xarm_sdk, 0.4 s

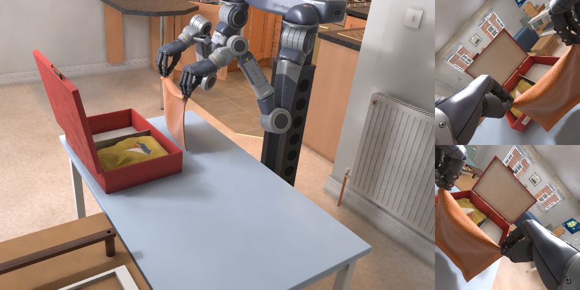R 462 -93 247, 29 -2 -96, 95 14 28, 0, tips 15 40 125, 22 52 126, 5 51 126, -13 47 122, -28 49 109. L 480 120 247, 29 -3 -96, -91 29 -29, 0, tips 14 -45 123, 21 -54 127, 5 -48 124, -13 -47 122, -27 -49 109. Base. Camera 1127 1302 776, -49 -73 -48, -85 53 6
right.set_servo_cartesian([462.0, -93.3, 247.2, 163.7, 3.7, 97.5])
right.set_gripper_position(0)
right.move_thumb(15.5, 39.6, 125.2)
right.move_index(21.7, 52.0, 126.0)
right.move_middle(5.2, 51.0, 126.5)
right.move_ring(-12.8, 47.1, 121.8)
right.move_little(-27.9, 49.2, 109.1)
left.set_servo_cartesian([480.2, 119.6, 247.0, -163.2, 3.5, -106.7])
left.set_gripper_position(0)
left.move_thumb(13.8, -44.5, 122.9)
left.move_index(21.4, -54.0, 126.7)
left.move_middle(4.8, -47.5, 123.7)
left.move_ring(-12.8, -46.7, 121.8)
left.move_little(-27.2, -49.1, 109.3)
base.move(0.0, 0.0, 0.0)

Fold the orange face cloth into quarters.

right.move_thumb(20.1, 77.8, 104.9)
right.move_index(18.6, 31.1, 116.2)
right.move_middle(4.9, 38.1, 119.4)
right.move_ring(-12.8, 47.5, 121.7)
left.set_servo_cartesian([480.2, 119.6, 247.1, -163.2, 3.5, -106.7])
left.move_thumb(20.0, -75.1, 105.3)
left.move_index(19.1, -29.5, 115.6)
left.move_middle(4.8, -41.4, 119.7)
left.move_ring(-12.7, -46.6, 121.8)
left.move_little(-27.3, -49.0, 109.3)
base.move(0.1, 0.1, 0.0)
